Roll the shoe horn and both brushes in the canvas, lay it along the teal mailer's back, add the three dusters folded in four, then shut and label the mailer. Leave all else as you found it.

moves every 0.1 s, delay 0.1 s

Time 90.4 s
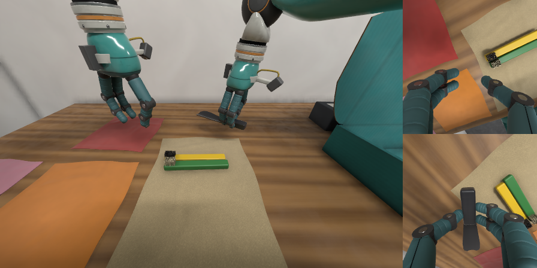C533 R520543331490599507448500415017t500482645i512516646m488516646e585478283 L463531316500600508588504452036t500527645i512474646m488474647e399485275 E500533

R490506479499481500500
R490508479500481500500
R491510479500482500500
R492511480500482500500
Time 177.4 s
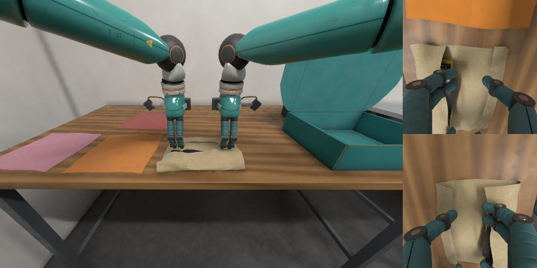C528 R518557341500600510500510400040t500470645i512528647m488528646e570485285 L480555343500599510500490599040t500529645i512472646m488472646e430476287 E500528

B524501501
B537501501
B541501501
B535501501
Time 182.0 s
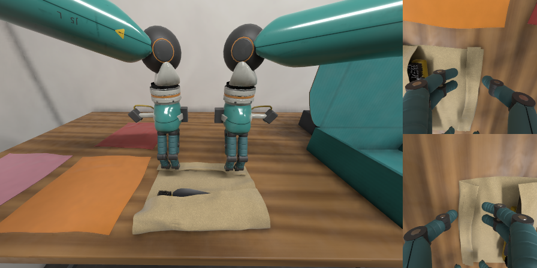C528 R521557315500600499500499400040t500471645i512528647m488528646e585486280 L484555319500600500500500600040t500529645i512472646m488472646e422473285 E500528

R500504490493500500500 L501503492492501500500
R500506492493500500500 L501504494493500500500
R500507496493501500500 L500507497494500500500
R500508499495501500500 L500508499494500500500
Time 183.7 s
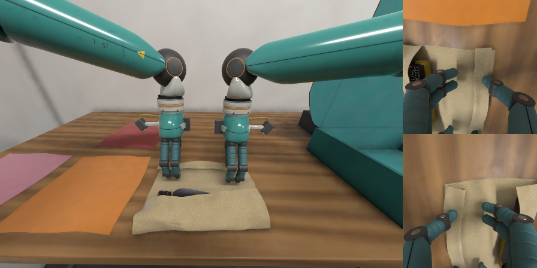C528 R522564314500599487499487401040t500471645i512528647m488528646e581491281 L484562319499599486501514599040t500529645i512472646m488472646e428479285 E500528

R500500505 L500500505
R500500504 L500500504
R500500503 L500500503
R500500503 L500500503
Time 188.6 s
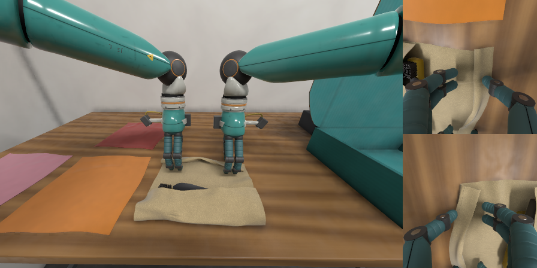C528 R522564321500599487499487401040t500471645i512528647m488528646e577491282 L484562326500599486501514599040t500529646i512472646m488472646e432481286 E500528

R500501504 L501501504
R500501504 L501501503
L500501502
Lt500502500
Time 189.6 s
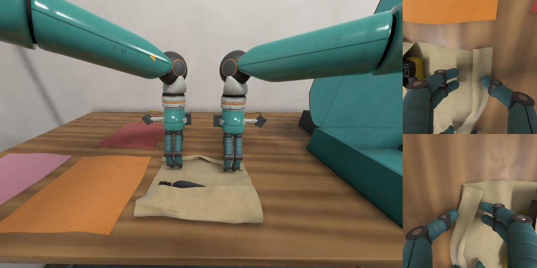C528 R522564323500599488498488401033t500475645i512524647m488525646e576490282 L484562328500599487502513599032t500526645i512475646m488478647e433481286 E500528

R500496502503503500500t500504500m500496500 L500496501502503500500t500496500i500504500
R500497502503503500500t500501500i500499500m500499500 L500497502503503500500t500496500
R500498501503503500500t500506498i500495498m500496499 L500498504503503500500t500499500i500501500m500501500
R500499500503503500500t500501500i500499500m500498500 L500499505503503500500t500495499i500504500m500505499
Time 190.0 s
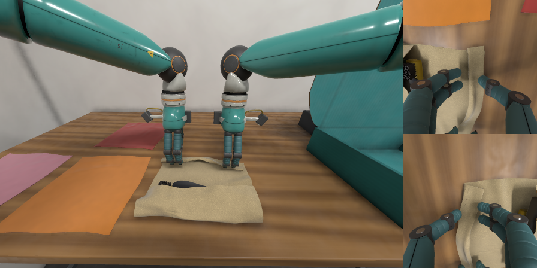C528 R522562324500600492494492401026t500478645i512520647m488522646e578489282 L484560329499600491507509599024t500522645i512479646m488481646e432479286 E500528

R500499499503503500500t500506499i500496499m500496499 L500499506504503499500t500498500i500502500m500500501
R500499500503503500500t500511497i500492498m500492498 L500499506504503499500t500494498i500504499m500504498
R500499500504504500500t500499501i500501501m500500501 L500499505503503500500t500500501i500500501m500498501
R500500499503503500500 L500501504503503500500t500501501m500498500
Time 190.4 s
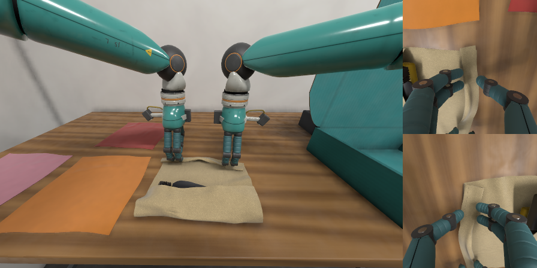C528 R522561324499600497489497401013t500486643i512515645m488516645e580489281 L484560331500600497512503599018t500518644i512482646m488484646e431478286 E500528

R500502500502502500500 L500503502503502500500
R500505500 L499505501
R500506500 L500506500
R500506500 L500506500
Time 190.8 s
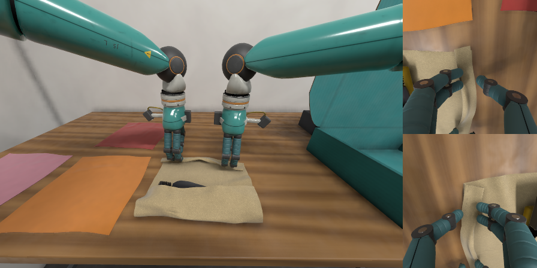C528 R522563324499600499486499401022t500480645i512519647m488519647e580490281 L484561332500600500514500599021t500519645i512481647m488481647e431479286 E500528

hold
hold
R500500500
hold
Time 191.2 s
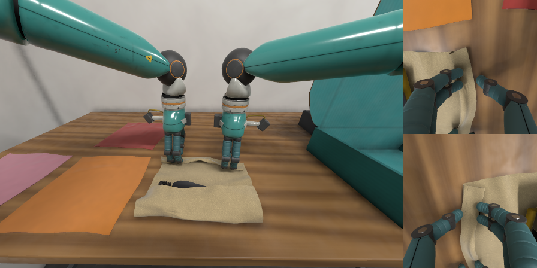C528 R522564324499600499486499401022t500480645i512519647m488519647e580490281 L484562332500600500514500599021t500519646i512481647m488481647e431480286 E500528

hold
R500501500 L500501500
R500502500 L500502500
hold
R500502500 L500502500
hold
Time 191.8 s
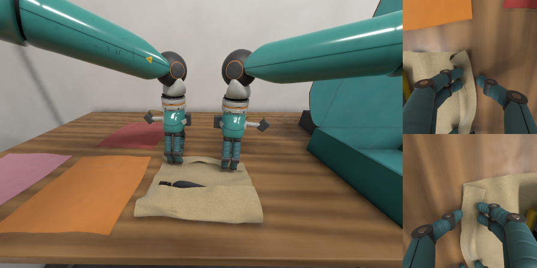C528 R522564324499600499486499401022t500480645i512519647m488519647e580491281 L484563332500600500514500599021t500519646i512481647m488481647e431480286 E500528

R500502500 L500502500
R500502500
R500502500 L500502500i500500499
Ri500501500
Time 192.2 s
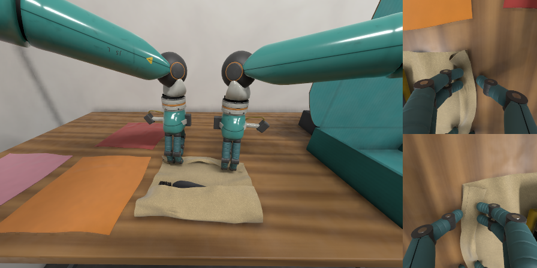C528 R522565324499600499486499401022t500480645i512519646m488519647e580491281 L484563332500600500514500599021t500519646i512482646m488481646e432480286 E500528

hold
Li500500501
hold
Li500500501
Rt500505500i500496501m500495500 L500501500t500495500i500504500m500504500
R500501499 L500501499
R500501498t500505500m500495500 L500501498t500495500i500504500
R500502497t500505500i500495500m500495500 L499501497t500495500i500504501m500504501
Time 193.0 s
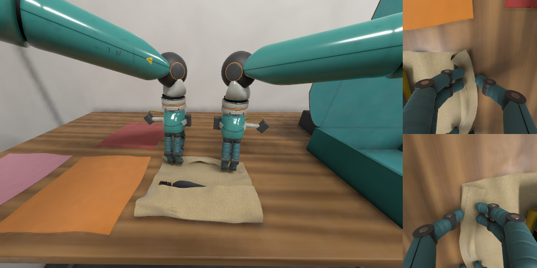C528 R521565323499600499486499401015t500483646i512516647m488515647e580491281 L484563332500600500514500599014t500516646i512485646m488485646e431480286 E500528

R500501497t500505500i500495500m500495500 L499501497t500495500i500504501m500504501
R500501497t500505500i500495500m500495500 L499501497t500495500i500504501m500504501
R500501498t500505500i500495500m500494500 L499501497t500495500i500505500m500505500
R500502498t500505500i500495500m500494500 L500502497t500495500i500505500m500505500
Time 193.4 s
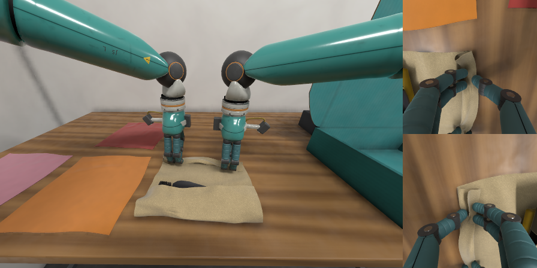C528 R521565322499600499486499401007t500488646i512511646m488511647e581491281 L484563331500600500514500599005t500511646i512489647m488489647e430480286 E500528

R500502497t500506499i500495500m500494499 L500502498t500495500i500505500m500505500
Rt500506499i500495500m500494499 L499501498t500494500i500505500m500505500
R500501499t500506499i500495500m500494499 L499502498t500496499i500505500m500506500
R500501499t500501500i500495500m500494500 Lt500499499i500505500m500506500
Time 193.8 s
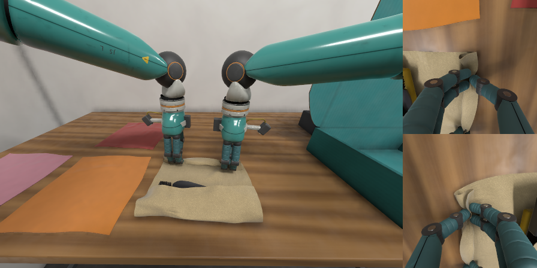C528 R521565321499600500486499401000t500492646i512506647m488507647e581491280 L484563330500600500514500599000t500508646i512495647m488493647e429479286 E500528

Ri500495500 Lt500496498i500501499m500502499
Rt500507497i500496498m500494497 L499501500t500487494i500507496m500508496
Rt500518491i500489494m500488493 Lt500479489i500513492m500514492
Rt500526485i500483490m500482489 Lt500475485i500518490m500518490
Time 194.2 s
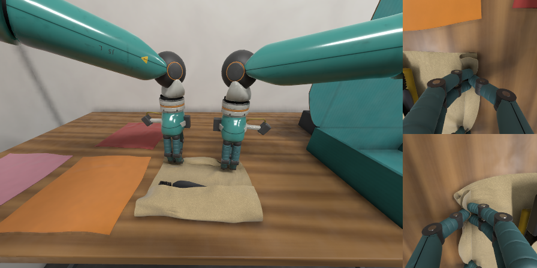C528 R521565321499600499486499401000t500491647i512504647m488504648e581491281 L484563329500600500514500599000t500505646i512497646m488496647e429479286 E500528

Rt500527484i500482490m500480489
Rt500526485 Lt500480487
L500501500
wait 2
L500499500
L500496500
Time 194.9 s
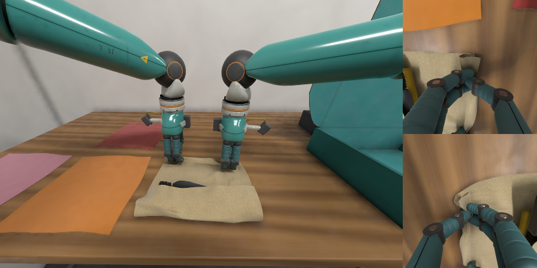C528 R521565321499600500486499401000t500493646i512503646m488505647e581491280 L484563329500600500514500599000t500499643i512498646m488499645e429479286 E500528

L500494501
L500494501
L500496500
hold
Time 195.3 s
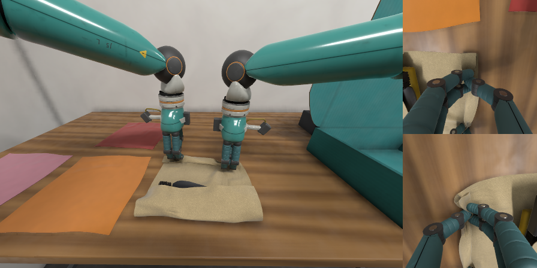C528 R521565321499600500486499401000t500493646i512503646m488505647e581491280 L484560330500600500514500599000t500499643i512498646m488501644e429478286 E500528

hold
hold
L501501498501501500500t500484490i500514492m500511494
L500501497t500497496i500503497m500500498
L499501495502500500500t500513501i500489500m500486501
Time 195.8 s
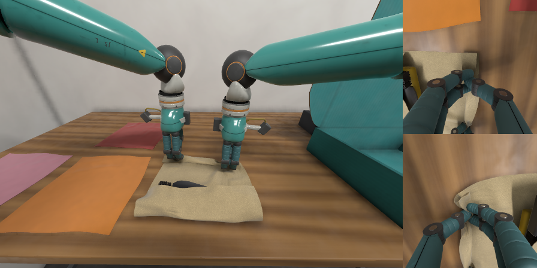C528 R521565321499600499486499401000t500494646i512503646m488505647e581491280 L484560329500600501515499599000t500500643i512497646m488500645e428477286 E500528

L499501494503500500500t500519502i500486501m500486501
L500501495503500500500t500519503i500485501m500484502
L500501496m500488502
Li500495501
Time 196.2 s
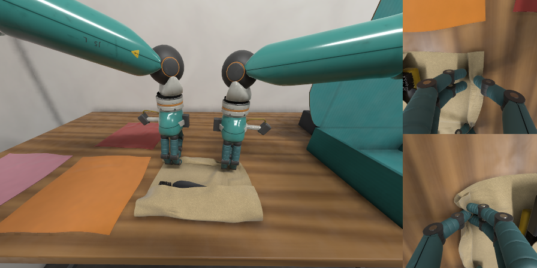C528 R521565321499600499486499401000t500494646i512503646m488505647e582491280 L484561327500600505515495599017t500518645i512483646m488485646e425477285 E500528

hold
hold
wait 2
L500502500
L500503500
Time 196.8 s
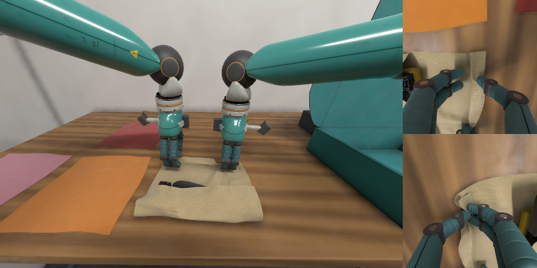C528 R521565321499600499486499401000t500494646i512503646m488505647e581491280 L483561326500600505515495599021t500520645i512481647m488482646e425477285 E500528

L500504501
L500504501
hold
hold
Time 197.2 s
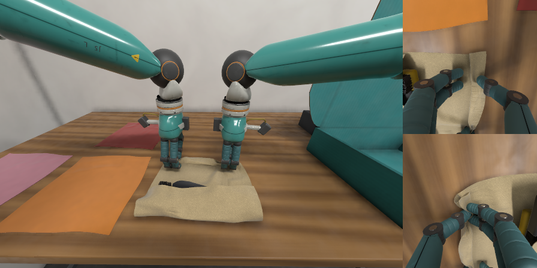C528 R521565321499600499486499401000t500494646i512503646m488505647e581491280 L483562327500600505515496599021t500520645i512481647m488482646e426478285 E500528

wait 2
L501501500
L501502500
L500503500
hold
L500502500
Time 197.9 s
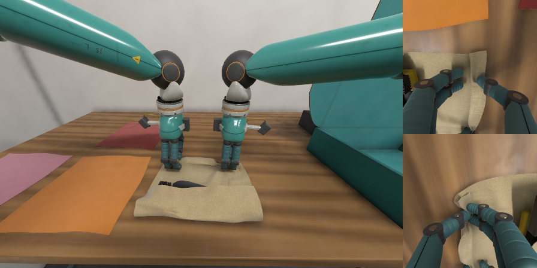C528 R521565321499600500486499401000t500494646i512503646m488505647e581491280 L484563327500600505515496599021t500520645i512482647m488482646e426478285 E500528

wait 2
Li500499500
hold
Lm500499501
L500502500
Lm500498501
Lt500496500i500504500m500504500
hold
Lt500496500i500504500
L499501500t500496500i500504500m500504500
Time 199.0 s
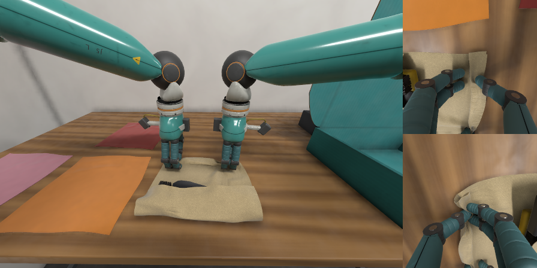C528 R521565321499600499486499401000t500494646i512503646m488505647e581491280 L484563327500600504515496599014t500517645i512485646m488485646e426478285 E500528

Lt500496500i500504500
Lt500496500i500504500m500504500
L500501500t500496500i500504500m500504500
Lt500496500i500504500
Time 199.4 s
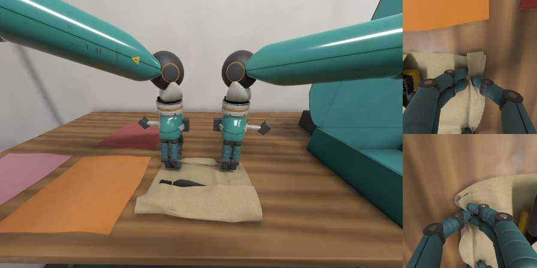C528 R521565321499600499486499401000t500494646i512503646m488505647e581491280 L484563326500600505515496599007t500513645i512489646m488488646e426478285 E500528

Lt500496500i500504500m500504500
Lt500495500i500505500m500504500
L500502500t500495500i500505500m500504500
Lt500495500i500505500m500505500
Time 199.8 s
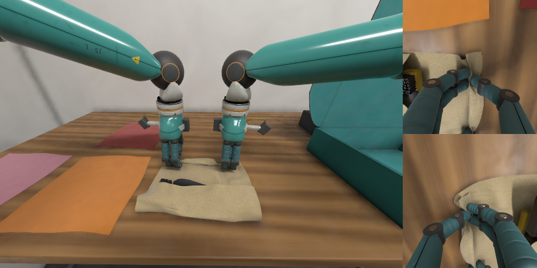C528 R521565321499600500486499401000t500494646i512503646m488505647e581491280 L484563326500600505515495599000t500508646i512493647m488492647e426478285 E500528

Lt500495500i500505500m500505500
L499502500500500500500t500499500i500506500m500505500
L499502500m500506499
Lt500497499i500503499m500503499
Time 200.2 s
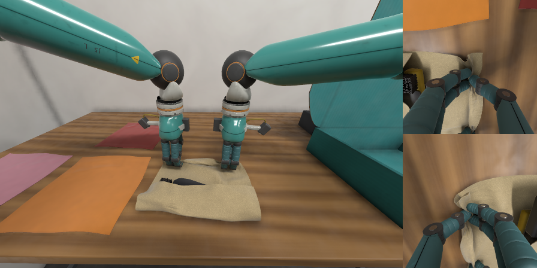C528 R521565321499600500486499401000t500494646i512503646m488505647e581491280 L484563326500600505515495599000t500508647i512496648m488494648e425478285 E500528

L500502501t500487494i500509495m500509496
Lt500478489i500515491m500515492
L499501501t500473484i500521488m500520489
L499501500i500520489
hold
L500501499
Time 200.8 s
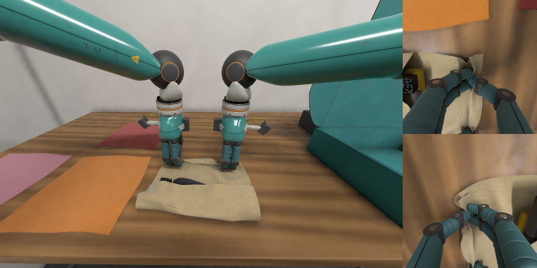C528 R521565321499600499486499401000t500494646i512503646m488505647e581491280 L484563326500600505515495599000t500506646i512496647m488495647e425478285 E500528

L500501498
L499501498
L499502498
L499502498
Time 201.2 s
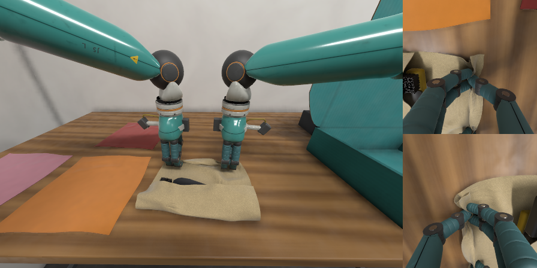C528 R521565321499600499486499401000t500494646i512503646m488505647e581491280 L483563326500600505515495599000t500506646i512496647m488495647e425478285 E500528

L500501498
L500502498
hold
hold
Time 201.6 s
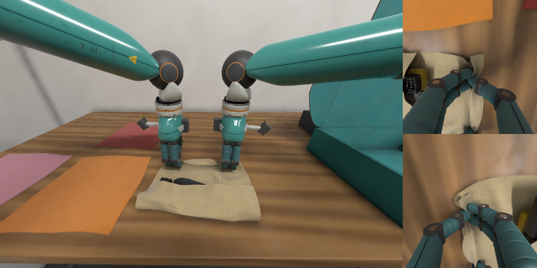C528 R521565321499600499486499401000t500494646i512503646m488505647e581491280 L483563325500600505515495599000t500506646i512496647m488495647e425478285 E500528

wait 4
R500499500501501500500 L500499499
R499496499 L500497499500501500500
R498491499502502499500 L501494499
R498488498502502499500 L501490498500501500500
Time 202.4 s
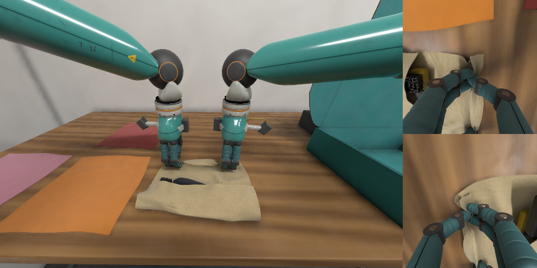C528 R521564321499600501485500401000t500494646i512503646m488505647e582490281 L483562325500600505516495599000t500506646i512496647m488495647e424477285 E500528

R499486496502501500500 L500488496500501500500
R499485494502501500500 L499488495501501500500
R499485493502500500500 L499488494
R498485492502500500500 L499488494501500500500
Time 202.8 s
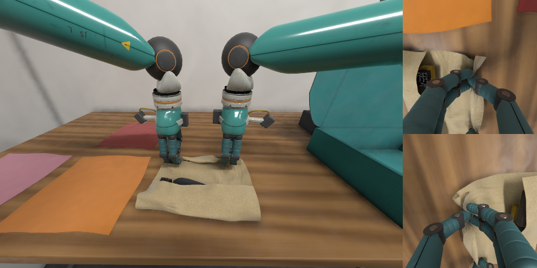C528 R520557319500600504483504402000t500494646i512503646m488505647e584487281 L483557323500600506517494598000t500506646i512496647m488495647e422473285 E500528

R498486491502500500500 L499489493
R498488490502500500500 L499490491501500500500
R498489488502500500500 L498491490501500500500
R498489487502500500500 L498491489501500500500
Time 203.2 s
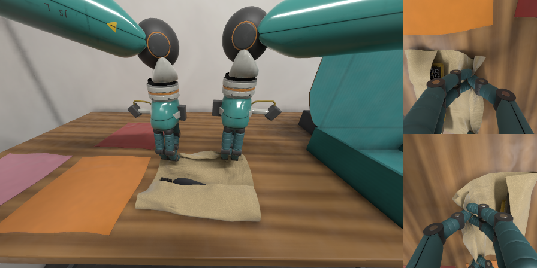C528 R520552315500600507483507402000t500494646i512503646m488505647e586485280 L483552320500600508517492598000t500506646i512496647m488495647e420470284 E500528

R498491486502500500500 L498492488502500500500
R498492486502500500500 L498494488
R498493485502500500500 L497495488501500500500
R497494485502500500500 L498495487502500500500
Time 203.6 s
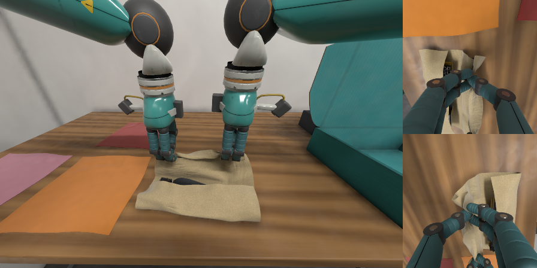C528 R518547309500599511483511402000t500494646i512503646m488505647e589483280 L482549314500599511517490598000t500505646i512496647m488495647e415467283 E500528

R497494484502500500500 L498495486502500500500
R497495483502500500500 L497496486502500500500
R497497483502500500500 L497498486502500500500
R497499484502500499500 L497499485502500500500
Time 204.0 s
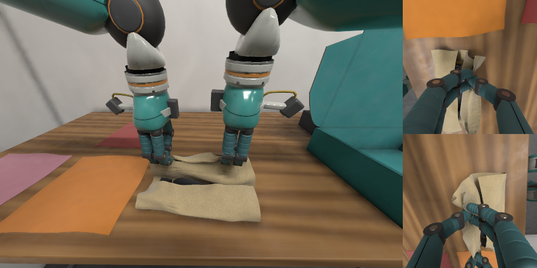C528 R517544301500599515483515403000t500494646i512503646m488505647e590482280 L481547308500599514517486598000t500505646i512496647m488495647e412465281 E500528

R497501484503500499500 L497501485503500500500
R497503484503500500500 L498502486503500500500
R498504485502500500500 L498503487502500500500
R498504487502500500500 L498503489502500500500
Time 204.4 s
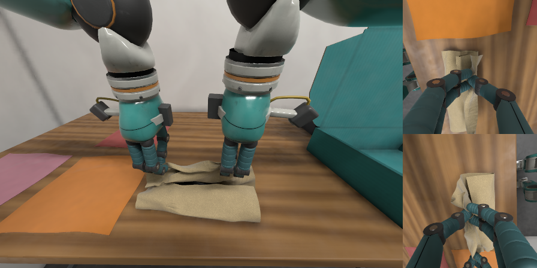C528 R516545294501598519483519403000t500494646i512503646m488505647e589483280 L480547302500598519517482597000t500505646i512496647m488495647e410465281 E500528

R498504491 L498503492e499498499
R499504494501500500500 L499502494
R499502497
L500501499500500500500
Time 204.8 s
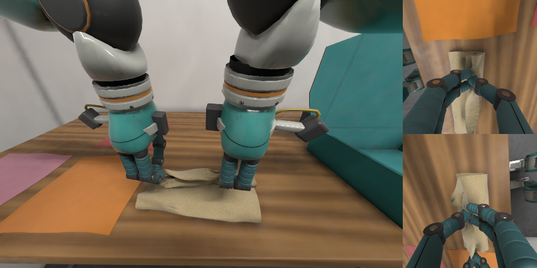C528 R515547291501598521483521404000t500494646i512503646m488505647e589485279 L479548299501598520517480596000t500505646i512496647m488495647e409464280 E500528

R500500500
hold
hold
R500501498 L500500497
R500501496501500500500 L499500494501500500500
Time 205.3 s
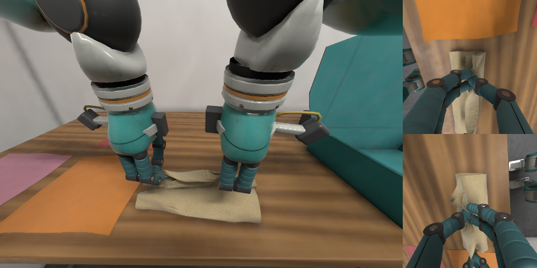C528 R515547291501598521483521404000t500494646i512503646m488505647e589485279 L479548299501598520517480596000t500505646i512496647m488495647e409464280 E500528

R499502494 L498500491502499500500
R498503493501500500500 L498500489502499500500
R498504492502500500500 L498500488502500500500
R499505492 L498500488502500500500
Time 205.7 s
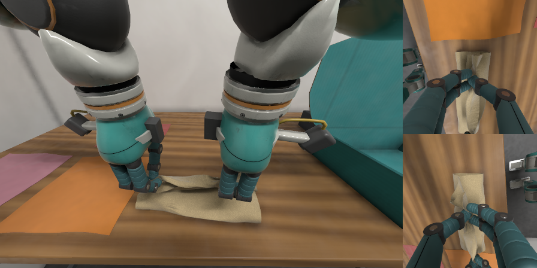C528 R514548287501597523483523404000t500494646i512503646m488505647e588486279 L478548294500597523516477596000t500505646i512496647m488495647e408465280 E500528

R499505493501500500500 L498501488502500500500
R499505493502500500500 L498502489
R499506493502500500500 L498503489502500500500
R499506493502500500500 L498505489
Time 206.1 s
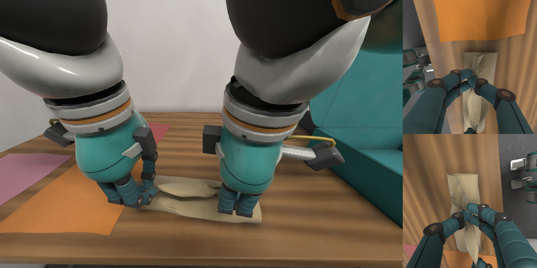C528 R514550285501597526483525405000t500494646i512503646m488505647e587488279 L477548289500597526516475595000t500505646i512496647m488495647e408466280 E500528

R499505494 L499505491501500500500
R499504496501500500500 L499504494
hold
hold
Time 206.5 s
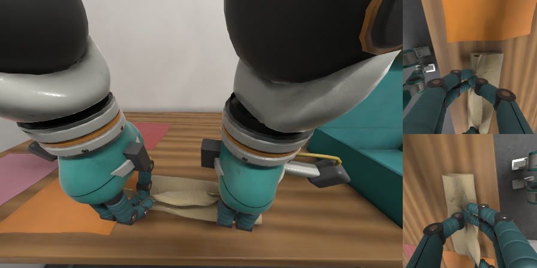C528 R514552282501596527483527405000t500494646i512503646m488505647e586490279 L477550286500596527516473595000t500505646i512496647m488495647e407468280 E500528

L500500500
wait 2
R500501499499500500500 L500501498
R499503498 L499503496499500501500e502499501
R499504498498500501500 L499505493498500501500e502500501
R499505497496500501500 L499506492497500500500e500502501
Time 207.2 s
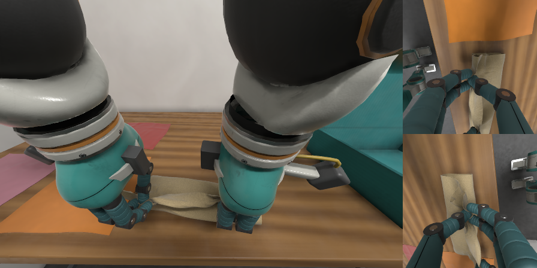C528 R513553282500597526483526405000t500494646i512503646m488505647e586490279 L476551285500597526517474595000t500505646i512496647m488495647e408468280 E500528

R500506497496500500500 L499508492497501500500
R499507497497500500500 L498508493497500500500
R499507498497500500500 L499508494497500500500
R500507498497500500500 L499509494496500500500
